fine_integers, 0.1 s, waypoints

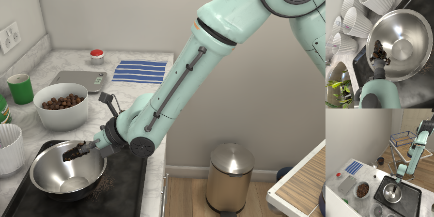R 671 -565 153, 59 -59 -56, -81 -35 -48, 0. Camera 890 -22 647, -55 -62 -56, -75 66 0
67127,-56454,15299,20719,-17404,14313,0

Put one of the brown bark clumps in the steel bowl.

68617,-57450,13778,21671,-18032,12279,0
